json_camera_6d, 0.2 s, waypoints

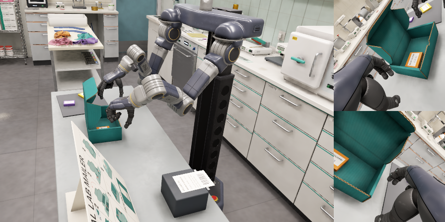R -271 -75 1321, -12 89 43, -94 4 -35, 79, tips 15 0 125, 24 94 126, 7 93 126, -10 41 66, -21 39 59. L -180 42 1040, -22 83 51, 87 40 -28, 44, tips 15 -18 124, 24 -76 125, 6 -77 125, -10 -41 66, -22 -39 60. Base. Camera 1519, 7 -89 -46
{"right": {"position": [-0.271, -0.075, 1.321], "rotation": [0.328, 0.444, -0.834, -0.937, 0.045, -0.345], "gripper": 0.079, "thumb": [0.015, 0.000, 0.125], "index": [0.024, 0.094, 0.126], "middle": [0.007, 0.093, 0.126], "ring": [-0.010, 0.041, 0.066], "little": [-0.021, 0.039, 0.059]}, "left": {"position": [-0.180, 0.042, 1.040], "rotation": [0.438, -0.384, 0.813, 0.871, 0.404, -0.279], "gripper": 0.044, "thumb": [0.015, -0.018, 0.124], "index": [0.024, -0.076, 0.125], "middle": [0.006, -0.077, 0.125], "ring": [-0.010, -0.041, 0.066], "little": [-0.022, -0.039, 0.060]}, "base": [0.000, 0.000, 0.000]}

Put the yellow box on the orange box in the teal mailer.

{"right": {"position": [-0.290, -0.098, 1.362], "rotation": [0.336, 0.454, -0.825, -0.935, 0.053, -0.351], "gripper": 0.079, "thumb": [0.015, -0.001, 0.125], "index": [0.024, 0.094, 0.126], "middle": [0.006, 0.094, 0.125], "ring": [-0.010, 0.041, 0.066], "little": [-0.022, 0.039, 0.059]}, "left": {"position": [-0.180, 0.042, 1.040], "rotation": [0.438, -0.383, 0.813, 0.872, 0.403, -0.279], "gripper": 0.044, "thumb": [0.015, -0.017, 0.124], "index": [0.024, -0.076, 0.125], "middle": [0.006, -0.077, 0.125], "ring": [-0.010, -0.041, 0.066], "little": [-0.021, -0.039, 0.060]}, "base": [0.000, 0.000, 0.000]}
